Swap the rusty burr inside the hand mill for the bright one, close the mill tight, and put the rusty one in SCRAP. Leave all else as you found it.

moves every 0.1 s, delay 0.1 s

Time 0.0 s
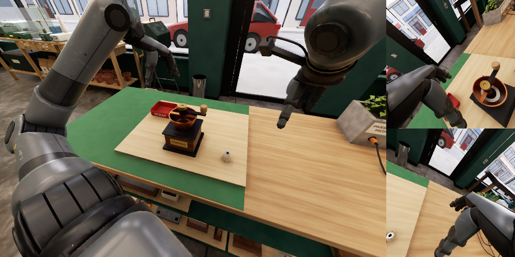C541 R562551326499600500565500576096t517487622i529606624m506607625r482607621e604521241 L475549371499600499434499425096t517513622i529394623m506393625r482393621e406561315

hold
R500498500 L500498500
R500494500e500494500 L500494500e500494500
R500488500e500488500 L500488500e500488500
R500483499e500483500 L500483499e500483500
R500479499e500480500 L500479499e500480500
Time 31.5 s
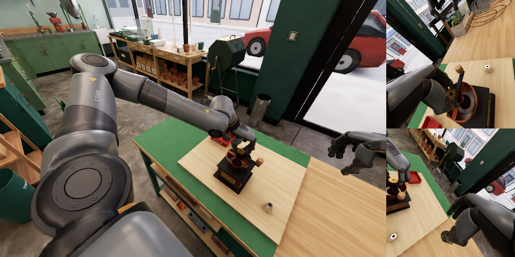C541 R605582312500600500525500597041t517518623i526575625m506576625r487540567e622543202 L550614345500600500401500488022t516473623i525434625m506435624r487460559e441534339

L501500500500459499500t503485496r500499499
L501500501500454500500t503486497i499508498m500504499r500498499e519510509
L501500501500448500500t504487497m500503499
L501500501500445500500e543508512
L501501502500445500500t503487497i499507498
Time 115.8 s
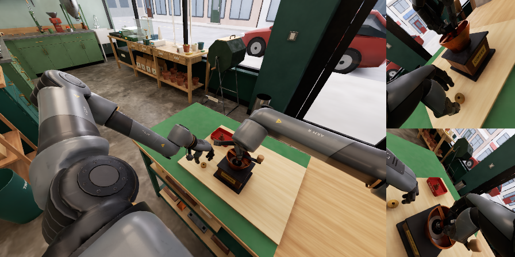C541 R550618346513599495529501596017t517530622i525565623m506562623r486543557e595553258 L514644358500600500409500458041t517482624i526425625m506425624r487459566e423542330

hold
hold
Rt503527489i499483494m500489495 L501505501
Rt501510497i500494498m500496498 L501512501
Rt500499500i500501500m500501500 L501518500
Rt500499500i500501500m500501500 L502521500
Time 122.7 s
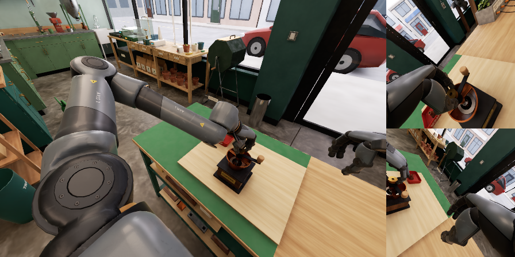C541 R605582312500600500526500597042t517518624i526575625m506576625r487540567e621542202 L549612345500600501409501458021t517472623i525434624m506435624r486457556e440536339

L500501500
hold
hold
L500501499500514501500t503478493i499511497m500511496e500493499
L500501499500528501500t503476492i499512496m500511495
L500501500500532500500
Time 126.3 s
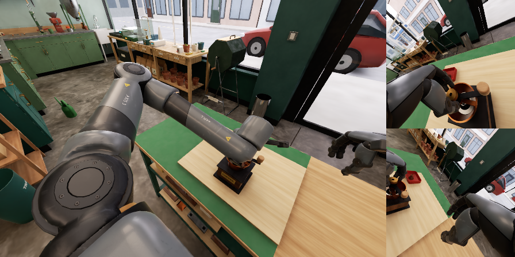C541 R605582312500600500526500597042t517518624i526575625m506576625r487540567e621542202 L550613346501600500497500400035t517479623i526427624m506428624r487460567e463542345

L499500499499448501500e544493495
L499500499500467501500e527488495
L500499499500487501500
hold
hold
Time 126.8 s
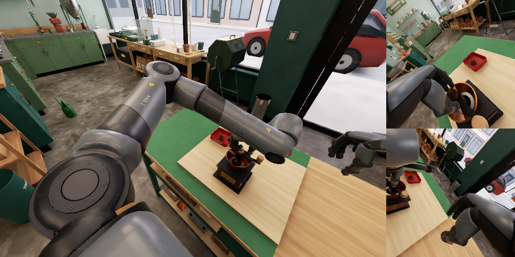C541 R605582312500600500526500597042t517518624i526575625m506576625r487540567e621542202 L549613346500600500564500423035t517479623i526427624m506428624r487460567e480540344

L500500500500502500500t500498500i500501500m500501500
Lt500495500i500503500m500504500
L500500500500502500500
L500500500500503500500t499496500i500503500m500504500
L499500500500504500500t499497500i500503500m500504500
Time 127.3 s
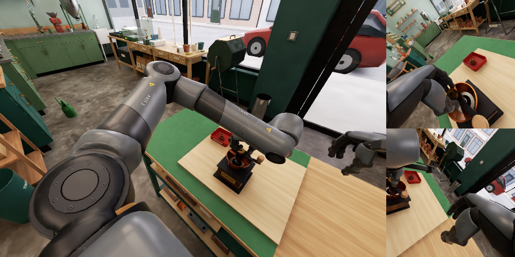C541 R605582312500600500526500597042t517518624i526575625m506576625r487540567e621542202 L550612346500600500562500422029t517475623i526430624m506431624r487460567e480540344

L499500500500504500500t500497500i500503500
L499500500500507500500t500501500i500503500
L500500500500513500500t500499500i500499500m500499500
L500500500500529500500t501485496i500505499m500506498r500500498
L500500500500546500500t503471490i499512497m500512495r500500497e463491502
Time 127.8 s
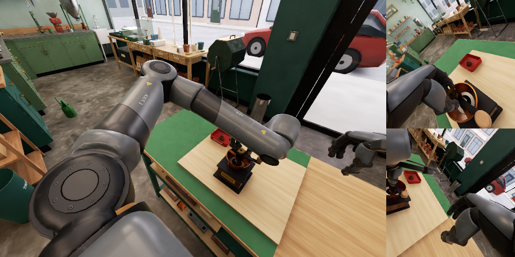C541 R605582312500600500526500597042t517518624i526575625m506576625r487540567e621542202 L550612346500600500551500414026t517475624i525432624m506434624r487460567e478540344

L499500500500553500500t503466486i499516495m500516493
L499499500500555500500t503465485i499516495m500517493r500500497e451492496
L500499501500555499500m500517492r500500497
L500499501500555499500t503467486m500517493
L500499500501555499500t503470488i499513496m500515494r500500497e460494488
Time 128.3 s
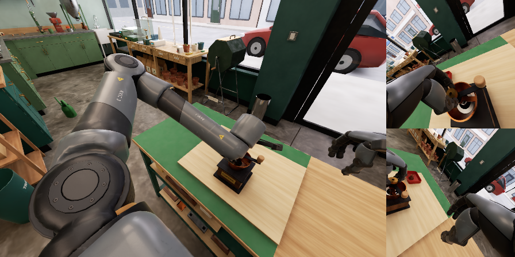C541 R605582312500600500526500597042t517518624i526575625m506576625r487540567e622542202 L550613345499600499458499409020t517471623i525434624m506435624r487460562e454536343

L500499500500552499500t502474490i499511496m500513495
L500499500500544500500t502477492i499510497m500511496r500500497e486487492
L501499500500536500500t501480493i499509497m500510496r500499498
R501500499 L501499500500532499500t501482494i499508498r500499498
L501499500500530499500
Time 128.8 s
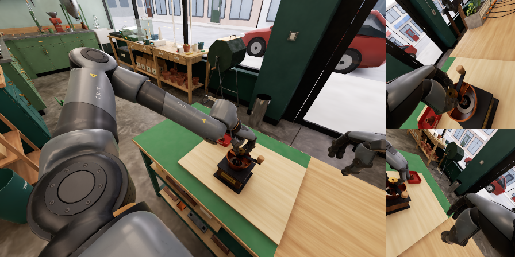C541 R605582312500600500526500597042t517518624i526575625m506576625r487540567e622542202 L550613345499600500403499477021t517471623i525434624m506434624r487460558e442531338

L501499500500529500500t501481494r500499499
L501499500501529501500t501478493i499509497m500511495e510505505
L502499500501529501500t502475492i499511497m500513495r500499499e507516507
L501499500500535501500t502474491r500499499e510527510
L501499499500544500500t502473490
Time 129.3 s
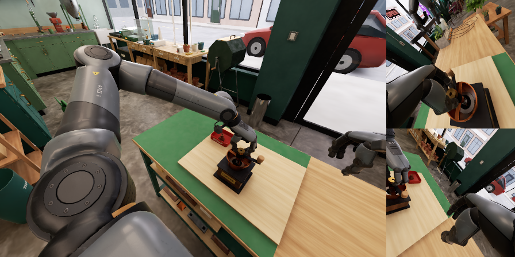C541 R605582312500600500526500597042t517518624i526575625m506576625r487540567e622542202 L549613346500600501405499531021t517472623i525434624m506435624r487458557e446532340

R500500501 L501498499499538500500t502474491
L501498498499519500500t501476492i499510497m500512495
Lt501477492i499509497m500511495
Lt501479493i499508498m500510496
Lt500480493m500509496
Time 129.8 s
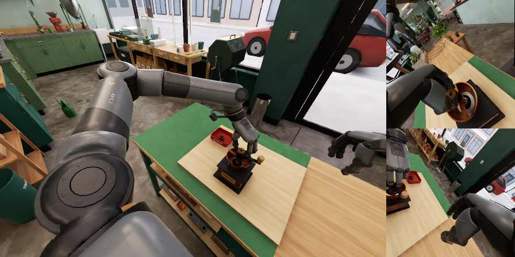C541 R605582312500600500526500597042t517518624i526575625m506576625r487540567e621542202 L549613345501600500431501572021t517472623i525434624m506435624r486457556e453540343

L501498498500499501500t500490497i500504499m500505498
L501498498500497501500t500499500i500500499m500501500
L501499499500493500500t500501500i500499500m500499500
L500499499500489500500i500498500m500498500
R500500499 L500499500500480501500t500500499i500497501m500497500
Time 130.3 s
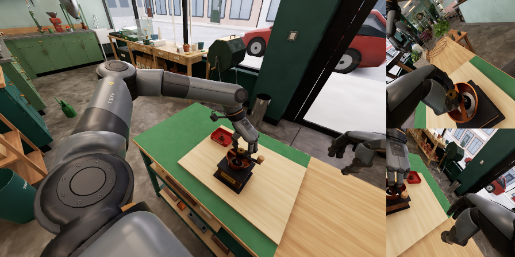C541 R605582312500600500526500597042t517518624i526575625m506576625r487540567e621542202 L550613345500600500427501568024t517475624i525434624m506435624r486457556e452540343

L500500500500469501500t501501500i500497500m500497500e484486493
L500501500501463500500t501504500i500495500m500495500r500501504e485475490
L499500499500465499500t500504500i500497500r500501505e488476490
L499499499500469499500t500503500m500497500r500501505
L500500499500470500500t500501500r500501506
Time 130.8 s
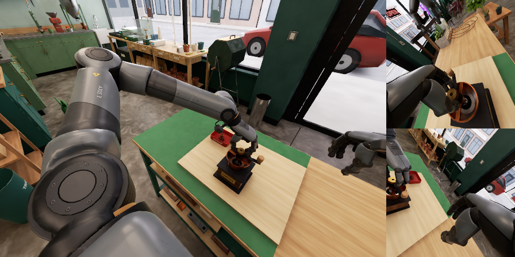C541 R605582312500600500526500597042t517518624i526575625m506576625r487540567e622542202 L550613346500600500402500520033t517479623i526428624m506429624r487458559e445531339

L500500499499470500500i500499500r500501505
L500501500500467500500r500501504
L500500501500463499500
L501499501500459499500r500500501
L501499501500453499500e522506508
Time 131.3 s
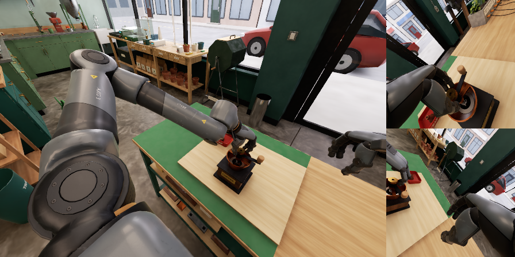C541 R605582312500600500526500597042t517518624i526575625m506576625r487540567e622542202 L549613345499600500409499459036t517480623i526427624m506428624r487460566e442533339

L502500500500448499500
L502500501500446500500
L500500501500446501500e549504509
L500500500500445501500
L500500499500445501500e552503501
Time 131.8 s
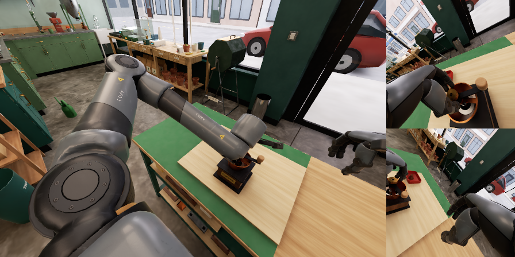C541 R605582312500600500526500597042t517518624i526575625m506576625r487540567e621542202 L550613346501600499482500402036t517480623i526427624m506428624r487460566e460537344

L500500499499445501500
L500499499499452501500
L499500499500473501500
L499500499500492501500
L499500500
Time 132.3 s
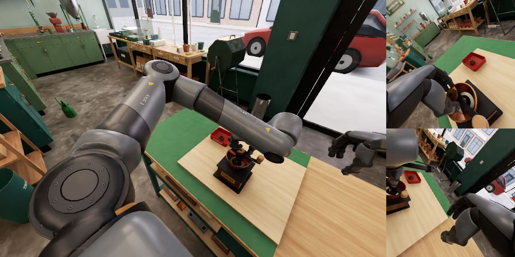C541 R605582312500600500526500597042t517518624i526575625m506576625r487540567e621542202 L549612346500600500563500422036t517480623i526427624m506428624r487460566e480540344

hold
Lt500496500i500503500m500503500
L501500499500502500500t500495500i500504500m500505500
hold
L499500500500502500500t500496500i500504500m500505500
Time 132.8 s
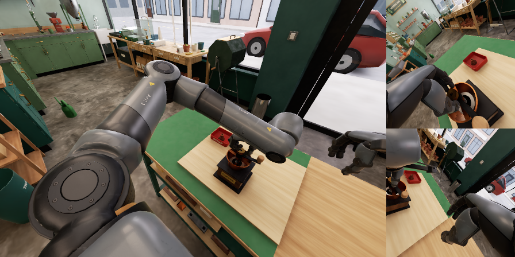C541 R605582312500600500526500597042t517518624i526575625m506576625r487540567e621542202 L550612346500600500563500422030t517477623i526429624m506430624r487460566e480540344

L499500501500503500500t500497500i500503500
L499500500500504500500t499501500i500504500
L500500500500505500500t500491498m500503499
L500500500500508500500t502477493i499509498m500510496r500500497
L500500500500515500500t504464486i499515495m500515493
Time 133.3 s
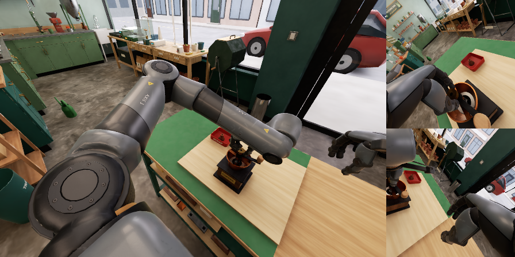C541 R605582312500600500526500597042t517518624i526575625m506576625r487540567e621542202 L550612346500600500558500418024t517475624i525434624m506435624r487460566e479540344

L500500501500533500500t504465485i499516494m500516492r500500497e475492502
L500500501500548500500t504466486i499517494m500517493r500500497
L499499501500554499500t504468487i499515495m500516493r500500497e452493499
L500499501500555499500t504471489i499514496m500514495r500500497
L500499500501555500500t503475492i499511497m500512496r500500497e450495492
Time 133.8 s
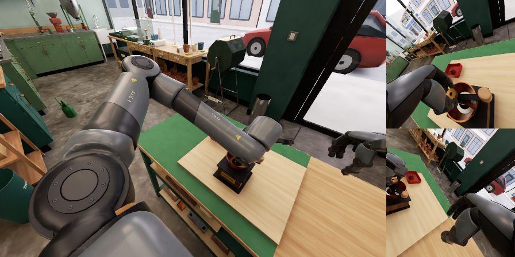C541 R605582312500600500526500597042t517518624i526575625m506576625r487540567e622542202 L550613346500600499494499400020t517472623i525435624m506436624r487459562e464537344

L500499500501555500500t503480494i499509498m500509497
L500500500500554500500t502484496i499507498m500508497r500499497
L500500500500551499500t501489497i500505499m500506498e475488489
L501500500500543499500t500492498i500504499m500505498
R501500499 L501499499500536499500r500499499
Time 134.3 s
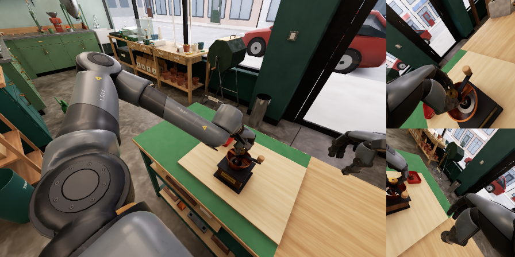C541 R605582312500600500526500597042t517518624i526575625m506576625r487540567e622542202 L550613345499600500412499453021t518472623i525434625m506435625r487459557e443533339

L501499500499531500500t501489498i500505499
L501499500500530500500t502484496i499507498m500508497
L500499500501529500500t502481495i499508498m500509497r500499500
R500500500 L500499500501528500500t501482495m500508497e508507505
L500499500500529500500t501483495e507519508
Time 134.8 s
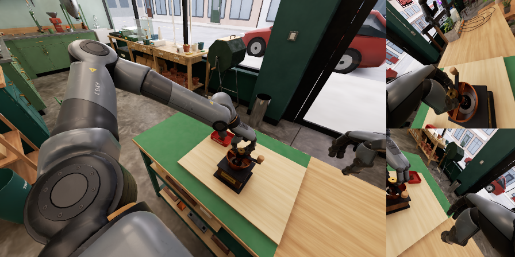C541 R605582312500600500526500597042t517518624i526575625m506576625r487540567e622541202 L550613346500600500401500513021t518473624i525434625m506436624r486458556e445528338

L500500499500537501500t501485496i499507498m500507497e511530511
L500499499500545501500t501486496i500506498
L500499499499534500500t500487496m500506497
L500499498499515500500
Lt501484495i499507498m500507497
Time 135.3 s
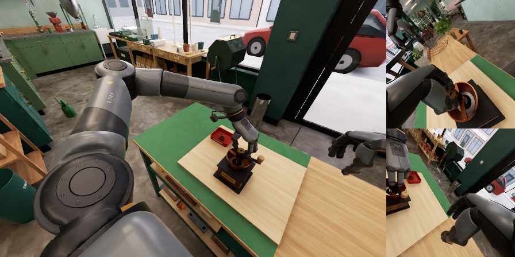C541 R605582312500600500526500597042t517518624i526575625m506576625r487540567e621541202 L549613345500600500429500570022t518473624i525434624m506436624r486457557e452540343

Lt502477493i499510497m500510496
Lt502476492i499510497
L500499499500498500500t501489498i500504499m500505499
L500499499501496500500t500501500i500499500m500499500
L500499499501492500500t500502500
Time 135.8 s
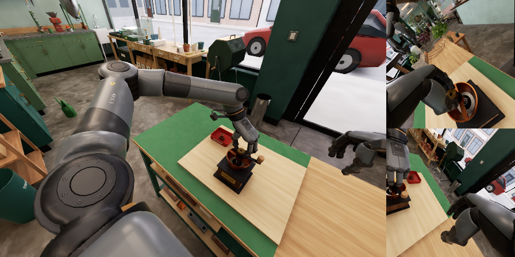C541 R605582312500600500526500597042t517518624i526575625m506576625r487540567e621541202 L550613345500600499431501572021t517473623i525434624m506436624r486457557e453540343

L500499499500487500500t500502500i500498500m500498500
L500500500500478500500t500502500i500497500m500498500
L499500501500469501500t501503500i500496500m500496500e482484492
L499500500500464500500t500504500i500496500m500494500r500502504
L500499499500465499500t500502500r500503506
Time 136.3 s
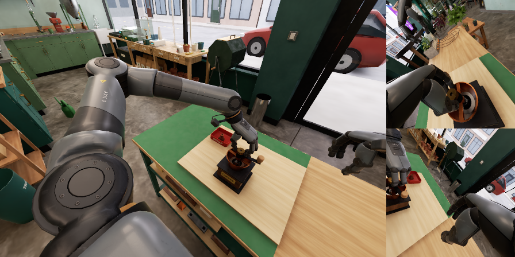C541 R605582312500600500526500597042t517518624i526575625m506576625r487540567e621542202 L550613346499600500410499544029t517477624i526431624m506433624r486457557e447536341

L500500499500468499500r500502507
L500500500500469500500i500499500r500501506
L500500499499468500500r500500504e495503499
L500501500500464500500
L501500500500462499500r500500501
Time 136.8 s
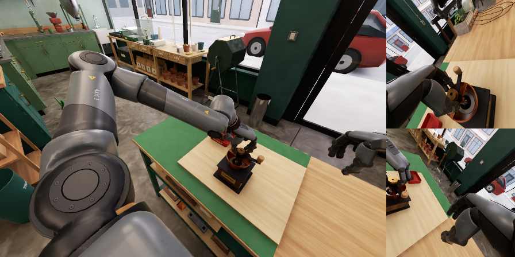C541 R605582312500600500526500597042t517518624i526575625m506576625r487540567e621542202 L549613345499600500402499482035t517479624i526428624m506428625r487460565e441534339

L501500500500458499500r500500501e512508506
L501500501500451499500
L501499501500447499500
L501499501500445500500e546505511
L501500500500445501500
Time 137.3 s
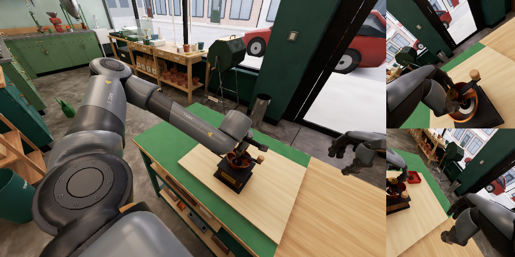C541 R605582312500600500526500597042t517518624i526575625m506576625r487540567e622542202 L550613346501600499449500414035t517479624i526428624m506428625r487460567e450538343

L501500500500445501500
L500501500499445501500e549507501
L499501499499445501500e545500497
L499499499500458501500e534494495
L500499499500480501500
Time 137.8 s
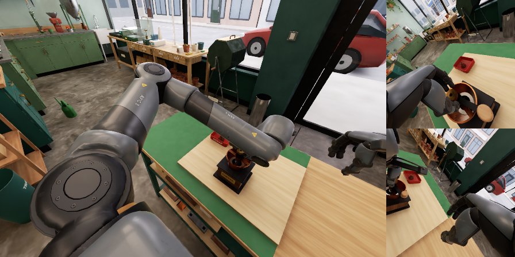C541 R605582312500600500526500597042t517518624i526575625m506576625r487540567e621542202 L550613346501600500549499413035t517479624i526428624m506428625r487460567e476541344

L500499499
hold
hold
L500500500500501500500t500495500i500504500m500505500
L501500500500502500500
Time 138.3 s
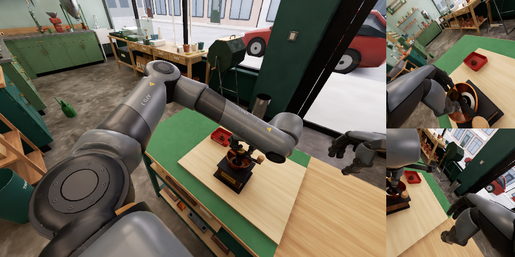C541 R605582312500600500526500597042t517518624i526575625m506576625r487540567e622542202 L550612346500600500564500423035t517479624i526428624m506428625r487460567e481540344

L500500500500502500500t500495500m500505500
L499500500500503500500t500496500i500504500m500504500
L499500500500504500500t500501500
L499500500500504500500t500499500i500499501m500501500
L500500500500507500500t501485496i500504499m500506498r500500498
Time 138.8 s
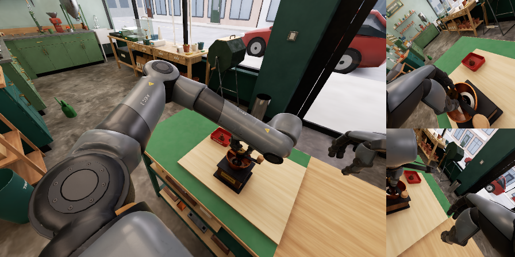C541 R605582312500600500526500597042t517518624i526575625m506576625r487540567e621542202 L550612346500600500560500420025t517475624i525433624m506434625r487460567e480540344

L500500500500513500500t503470489i499512496m500512494r500500497
L500500500500529500500t504462484i499517494m500517492e478493502
L500500501500546500500t503465486i499515495m500516493r500500497
L499499501500554500500t503466486i499516495m500517493r500500497
L500499501501554500500t503467486e451493497
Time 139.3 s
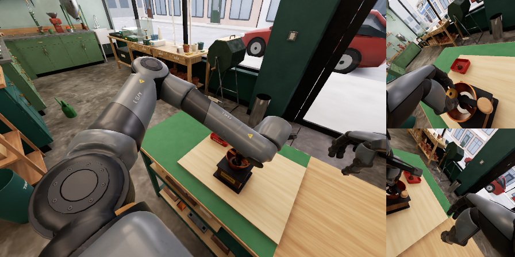C541 R605582312500600500526500597042t517518624i526575625m506576625r487540567e621542202 L550613346500600500519500402021t517472623i525434624m506435624r487460564e470538345

L500499501501554499500t503471489i499514496m500514495r500500497
L500499501500555499500t502475491i499511497m500511496
L500499501500556500500t502479493i499509497m500510496r500500497e458494488
L500499500500553500500t501483495i499507498m500508497r500499497
L501499500500544499500t500486496i500506498m500507497e487487492
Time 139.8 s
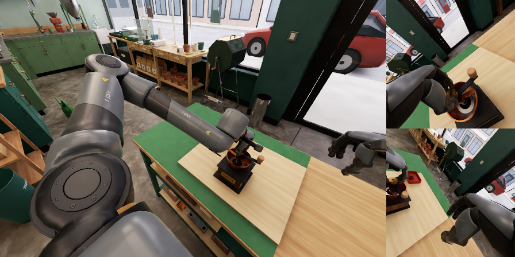C541 R605582312500600500526500597042t517518624i526575625m506576625r487540567e622542202 L550613346499600500425499434021t517472623i525434624m506435624r487460559e446535341

L501499500500536499500t500487496
L501499500500532499500t500485496i499507498r500499499
L501499500500530500500t501480494i499509498m500509496r500498499
L501499500501529500500t502473491i499513497m500513495
L501499500501529500500t502471489i499514496m500513494e510506505
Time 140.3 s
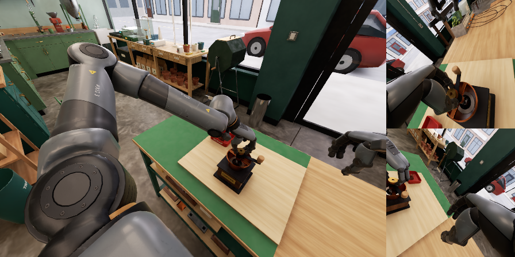C541 R605582312500600500526500597042t517518624i526575625m506576625r487540567e622542202 L550613346499600500400499499021t517472623i525433624m506435624r487458557e444529338

L501499500500529500500t502473490i499513496m500512495e507516507
L500499500500535501500t501475491i499511496e510527510
L500499499500544501500t501477493i499510497m500510496
L500499499500538500500t501479493
L501498499500519500500t501480494i499509498m500509497
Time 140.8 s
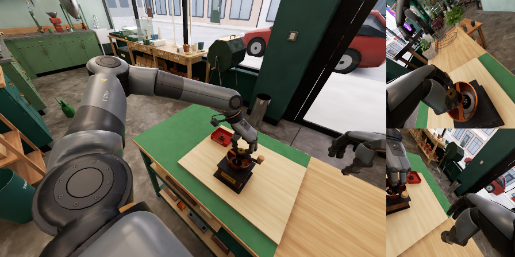C541 R605582312500600500526500597042t517518624i526575625m506576625r487540567e622542202 L550613346500600500420500560021t517472623i525434624m506436624r486457556e450538342

L500498498500505500500t501481495i499508498
Lt500483495m500508497
Lt500484495i500507498m500507497
L500499499500499501500t500492498i500503499m500504498
L500499499500497501500t501500500i500501500m500501500
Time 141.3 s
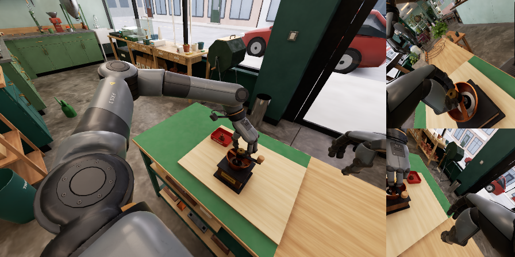C541 R605582312500600500526500597042t517518624i526575625m506576625r487540567e622542202 L550613346501600500431501572021t517472623i525434624m506435625r486457556e453540343

L500499499500493500500t500501500i500499500m500499500
L500499499500489500500t500501500i500498500m500498500
L500500500500481500500t500501500i500497500m500497500
L499500500500470500500t501501500i500497500m500497500
L499500500500464500500t501504500i500496500m500494500r500502504e481484491
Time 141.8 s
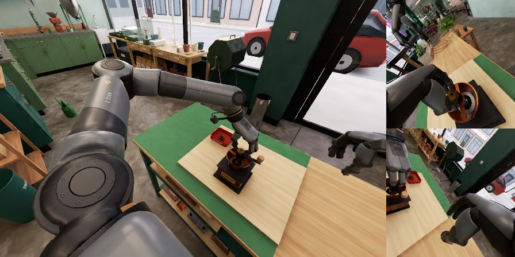C541 R605582312500600500526500597042t517518624i526575625m506576625r487540567e621542202 L550613346500600500418500558027t516476624i525432624m506433625r486457556e450538342

L500500499500464500500r500503506
L500500499500467500500r500502507
L500500499500468500500t500501500r500501506
L500500500500467499500r500500504e493503498
L500500500500464499500r500500503
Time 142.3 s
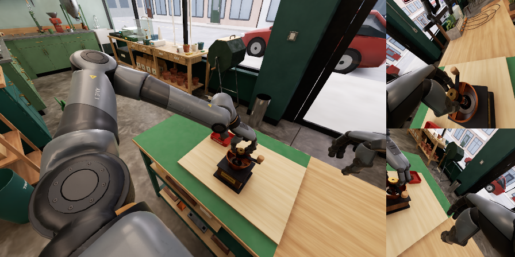C541 R605582312500600500526500597042t517518624i526575625m506576625r487540567e621542202 L550613346499600500400499497035t517479624i526428624m506427625r487460563e442533339

L500500500500462499500
L501500500500458499500
L501500501500452499500e524507509
L501500501500448500500
L501499501500445500500
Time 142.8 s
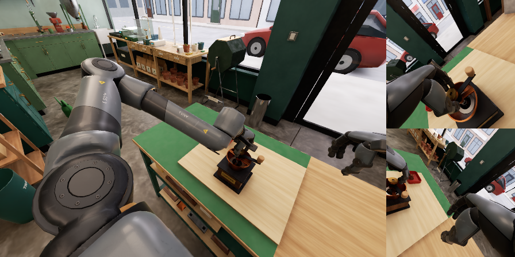C541 R605582312500600500526500597042t517518624i526575625m506576625r487540567e622542202 L550613346500600500431500427036t517480624i526428624m506427625r487460566e446538341

L501500500500444500500e551506509
L501500500500445500500
L500499500499445501500e550506501
L499500499499446501500e547503497
L500500499500456501500e537496495
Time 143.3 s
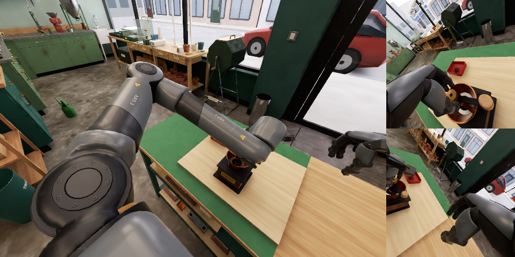C541 R605582312500600500526500597042t517518624i526575625m506576625r487540567e621542202 L550613346501600500528499404036t517480624i526428624m506427625r487460566e471541345

L500499499500478501500
L500499499
hold
L499500500499500500500
hold
